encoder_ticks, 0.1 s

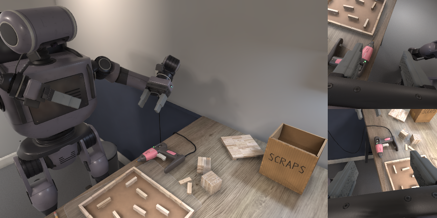R joints 70 28 -28 128 -96 89 -4, 362 -44 303, 31 78 -54, 93 -14 34, 94. L joints 36 53 -5 113 -72 92 -34, 401 236 193, 16 -78 -61, -98 -19 -1, 68. Torso joints 382. Camera 968 -277 612, -60 63 -49, 72 69 0
2841,2363,1729,3502,959,3055,1997,94,2460,2648,1994,3337,1226,3097,1661,68,382

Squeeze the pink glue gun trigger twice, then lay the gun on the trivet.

2841,2362,1729,3501,960,3055,1997,94,2491,2585,1907,3248,1170,3135,1539,68,382
